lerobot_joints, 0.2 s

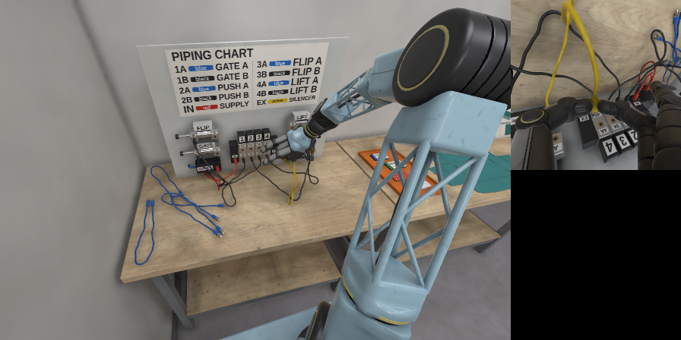R joints 47 24 28 107 25 42 -126, 718 -152 178, 35 35 -87, -2 93 37, 6, tips 0 -17 159, 30 95 177, 0 12 160, -30 94 177. Torso joints 468. Base. Head -16 40. Camera 22 180 750, 74 -21 -64, -28 -96 0
{"j1.pos": 46.7, "j2.pos": 24.4, "j3.pos": 28.3, "j4.pos": 106.9, "j5.pos": 24.7, "j6.pos": 41.6, "j7.pos": -126.0, "grip.pos": 4, "thumb_x.pos": 0.0, "thumb_y.pos": -17.2, "thumb_z.pos": 158.9, "index_x.pos": 30.3, "index_y.pos": 94.8, "index_z.pos": 176.7, "middle_x.pos": 0.0, "middle_y.pos": 12.1, "middle_z.pos": 160.4, "ring_x.pos": -30.3, "ring_y.pos": 93.9, "ring_z.pos": 176.6, "t1.pos": 468.4, "forward.pos": 0.0, "left.pos": 0.0, "turn_left.pos": 0.0, "pan.pos": -16.1, "tilt.pos": 40.0}

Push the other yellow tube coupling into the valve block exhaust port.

{"j1.pos": 45.3, "j2.pos": 29.2, "j3.pos": 28.0, "j4.pos": 106.2, "j5.pos": 24.0, "j6.pos": 37.2, "j7.pos": -126.6, "grip.pos": 0, "thumb_x.pos": 0.0, "thumb_y.pos": 0.8, "thumb_z.pos": 146.8, "index_x.pos": 30.3, "index_y.pos": 94.6, "index_z.pos": 176.7, "middle_x.pos": 0.0, "middle_y.pos": -14.8, "middle_z.pos": 140.5, "ring_x.pos": -30.3, "ring_y.pos": 94.2, "ring_z.pos": 176.5, "t1.pos": 468.4, "forward.pos": 0.2, "left.pos": 0.0, "turn_left.pos": 0.0, "pan.pos": -16.1, "tilt.pos": 40.0}
